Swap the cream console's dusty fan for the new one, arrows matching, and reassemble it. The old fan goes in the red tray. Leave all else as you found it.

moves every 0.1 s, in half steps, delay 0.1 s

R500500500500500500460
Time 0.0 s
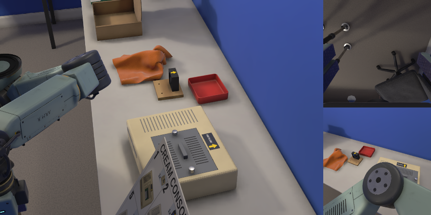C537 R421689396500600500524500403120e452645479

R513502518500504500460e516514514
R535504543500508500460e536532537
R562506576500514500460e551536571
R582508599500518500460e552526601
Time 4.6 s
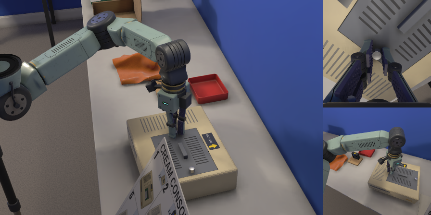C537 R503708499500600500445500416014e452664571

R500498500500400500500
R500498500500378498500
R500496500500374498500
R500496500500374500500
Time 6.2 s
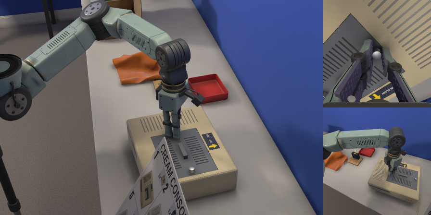C537 R503707499500600500525500597013e449655571

R500496500500374500500e500500500
R502496500500374500500e500500500
R502496500500372500500e504510501
R500496498500374498500
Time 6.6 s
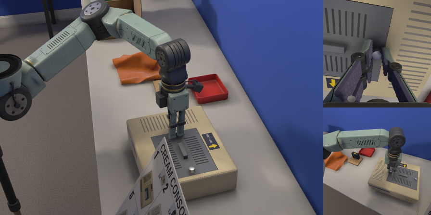C537 R503707499499600500440500580013e449655571

R500496498500374498500e502502500
R500496498500372500500e500498500
R502496500500382500500
R500496500500424500500
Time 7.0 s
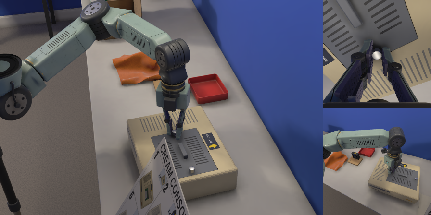C537 R503707499500600500400500506013e448653570

R500496500500468500500
hold
hold
R500496500500502500510
R500496500500512500509
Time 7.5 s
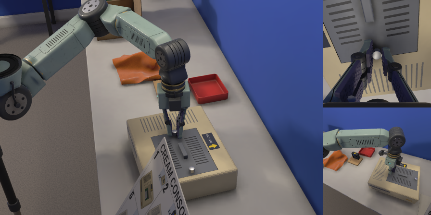C537 R503707499500600500400500492013e447652570

R500496500500552500500
R500500500500596500500
R500502500500620500500e515542506
R500502500500624500500
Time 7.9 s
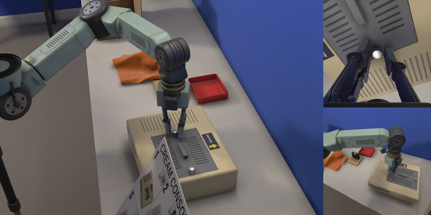C537 R503707499500600500404500527023e448655571

R500502500500624500500
R500502502502626500500
R500500500500624500500
R500502500500624500500e502510502
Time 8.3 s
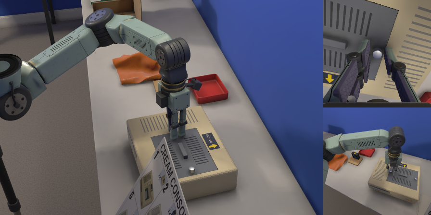C537 R503707499500600500471500596023e452664571

R502500500500622500500e500500500
R500500500500624500500
R500500498500624500500e500500500
R500502500500626500500e500500500
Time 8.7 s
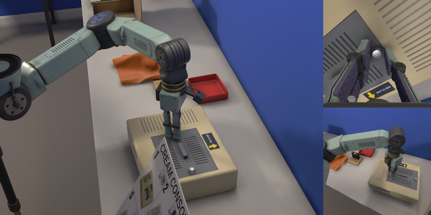C537 R503707499500600500555500583023e452664571

R500500500500624500500e500502500
R502500500500624500500e498494500
R502500500500624500500
R500500500500626500500e500504502
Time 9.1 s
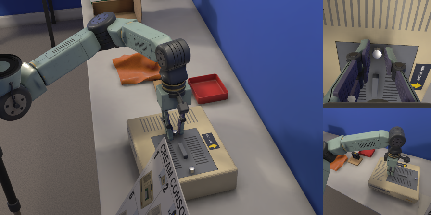C537 R504707499500600500600500510023e452664571

R500502500500626500500e498496500
R500500500500624500500
R498498498500626500500e500500500
R500502498500626500500e498496500
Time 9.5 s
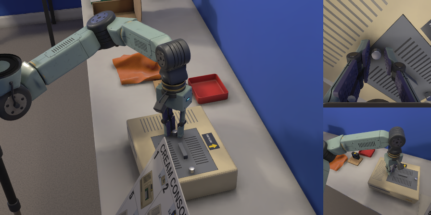C537 R503707499500600500570500429023e452665571

R500500502500626500500
R500500500500626500500e500500500
R500502500500624500500e498496500
R498500500500618500485
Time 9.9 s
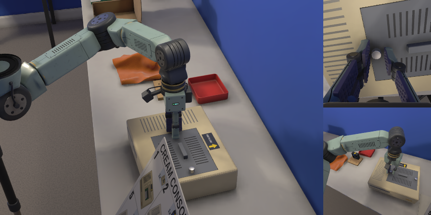C537 R503707499500600500489500401023e452664571

R500500500500578500500
R500500500500524500500
R500500500500458500500
R500498500500406500500
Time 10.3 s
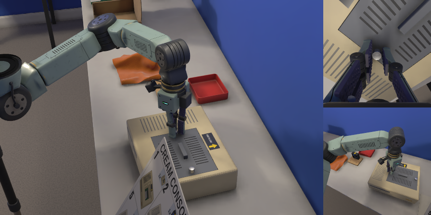C537 R503707499500600500449500414015e452665571

R500498500500378500500
R500496500500372500500
R500496498500374500500
R500496498500374500500e487458494
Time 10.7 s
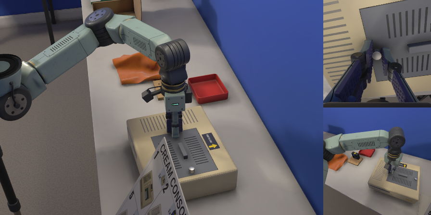C537 R504707499500600500530500405014e450659571

R500496498500374500500e489468496
R500496498498372500500e496488499
R500496498498372500500e498494498
R500496498498376500500e502504500
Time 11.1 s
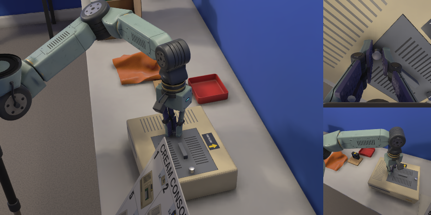C537 R503707499500600500594500465014e449655570

R500496498500374500500
R500496498500374498500e502504500
R502496498500372498500
R502496498498372498500e502506502
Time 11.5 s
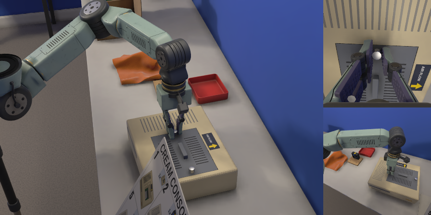C537 R503707499500600501586500551014e448654570

R502496498500376498500e500502502
R502496498500374498500e500498500
R502496498500374498500e500500500
R502496498500374498500e500500500
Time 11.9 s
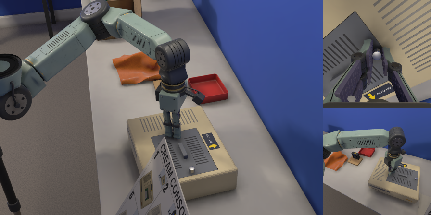C537 R503707499500600500514500599014e448654570

R502496500500376498500e502504500
R502496500500374498500
R502496500500372500500e500502500
R502496500500372500500e500500500
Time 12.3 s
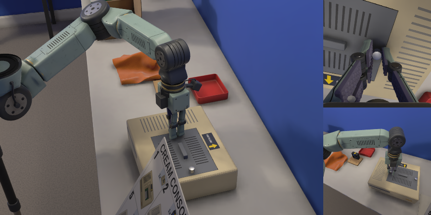C537 R503707499500600500431500573014e448654570

R502496500500376500500e500504502
R500496500500382498500e500498500
R500496500500422498500
R500496500500468500500
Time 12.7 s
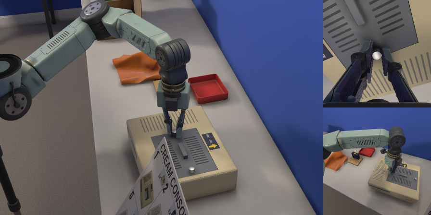C537 R503707499500600500400500498014e448654571

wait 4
R500494500
R500492500
hold
hold
R500492500500502500510
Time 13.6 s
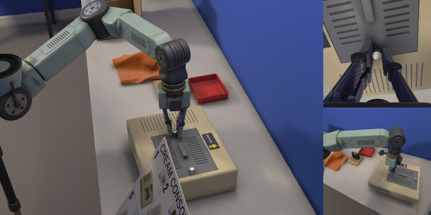C537 R503707499500600500400499492014e448654571

R500492500500510498509
R500494500502552498500
R500502502502596500500
R500504500500618502500
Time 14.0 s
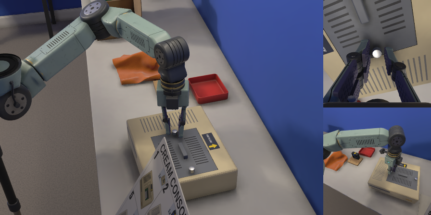C537 R503706499501600500404500527023e449656571

R500502500500622502500e514538502
R500500500500624500500
R500500500500626500500
R500502500500624500500e502506500
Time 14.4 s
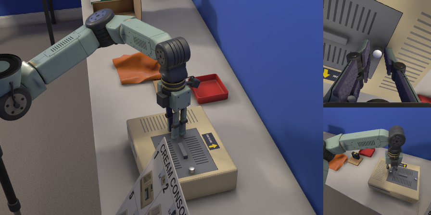C537 R503706499500600500459500591023e452663571

R500502500500626500500
R500500502500626500500e502506500
R500500500500624500500e498494500
R500500500500624500500
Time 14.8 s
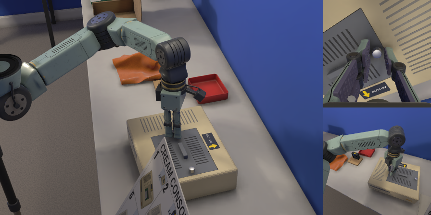C537 R503706499500600500546500589023e452663571

R500500500500624500500e502504500
R502502498500624500500e498496500
R502500500500626500500
R500500500500624500500e498496500
